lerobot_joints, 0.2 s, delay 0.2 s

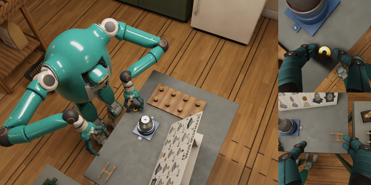R joints 53 88 -30 133 -103 75 -43, 432 -270 200, 47 13 -87, 25 -97 0, 97, tips 0 -57 146, 12 57 146, -12 57 146. L joints 67 46 -75 133 -140 83 -34, 361 50 21, 37 -20 -90, -67 -73 -11, 46, tips 0 32 145, 12 -31 147, -12 -31 147. Torso joints 473. Base. Camera 950 -455 1397, -40 37 -84, 76 65 -7
{"right_j1.pos": 53.5, "right_j2.pos": 87.8, "right_j3.pos": -30.3, "right_j4.pos": 133.4, "right_j5.pos": -102.6, "right_j6.pos": 75.1, "right_j7.pos": -42.8, "right_grip.pos": 77, "right_thumb_x.pos": 0.0, "right_thumb_y.pos": -57.5, "right_thumb_z.pos": 146.0, "right_index_x.pos": 11.5, "right_index_y.pos": 56.7, "right_index_z.pos": 146.4, "right_middle_x.pos": -11.5, "right_middle_y.pos": 56.8, "right_middle_z.pos": 146.4, "left_j1.pos": 67.0, "left_j2.pos": 45.9, "left_j3.pos": -74.8, "left_j4.pos": 132.6, "left_j5.pos": -139.9, "left_j6.pos": 82.6, "left_j7.pos": -33.5, "left_grip.pos": 36, "left_thumb_x.pos": 0.0, "left_thumb_y.pos": 31.9, "left_thumb_z.pos": 145.3, "left_index_x.pos": 11.5, "left_index_y.pos": -30.7, "left_index_z.pos": 146.5, "left_middle_x.pos": -11.5, "left_middle_y.pos": -31.1, "left_middle_z.pos": 146.9, "t1.pos": 473.2, "forward.pos": 0.0, "left.pos": 0.0, "turn_left.pos": 0.0}

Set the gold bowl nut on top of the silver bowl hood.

{"right_j1.pos": 53.5, "right_j2.pos": 87.7, "right_j3.pos": -30.4, "right_j4.pos": 133.4, "right_j5.pos": -102.6, "right_j6.pos": 75.1, "right_j7.pos": -42.8, "right_grip.pos": 77, "right_thumb_x.pos": 0.0, "right_thumb_y.pos": -57.7, "right_thumb_z.pos": 145.9, "right_index_x.pos": 11.5, "right_index_y.pos": 57.3, "right_index_z.pos": 147.1, "right_middle_x.pos": -11.5, "right_middle_y.pos": 57.0, "right_middle_z.pos": 147.1, "left_j1.pos": 66.9, "left_j2.pos": 46.0, "left_j3.pos": -74.9, "left_j4.pos": 132.5, "left_j5.pos": -140.0, "left_j6.pos": 82.6, "left_j7.pos": -33.5, "left_grip.pos": 26, "left_thumb_x.pos": 0.0, "left_thumb_y.pos": 28.6, "left_thumb_z.pos": 145.2, "left_index_x.pos": 11.5, "left_index_y.pos": -28.3, "left_index_z.pos": 146.5, "left_middle_x.pos": -11.5, "left_middle_y.pos": -27.4, "left_middle_z.pos": 146.9, "t1.pos": 473.2, "forward.pos": 0.0, "left.pos": 0.0, "turn_left.pos": 0.0}
